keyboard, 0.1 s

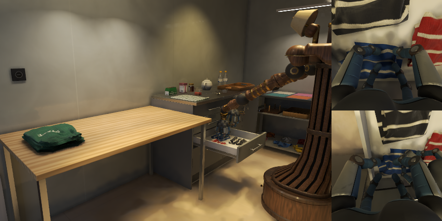R 705 705 2410, -15 99 -5, -99 -15 -2, 54, tips 0 -37 179, 37 0 179, 0 36 179, -36 0 179. L 594 800 2326, 0 100 0, 2 0 -100, 53, tips 0 37 179, 36 0 178, 0 -36 178, -37 0 179. Base. Camera 1319, 0 22 98, 100 0 0

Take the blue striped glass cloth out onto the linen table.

L> f2
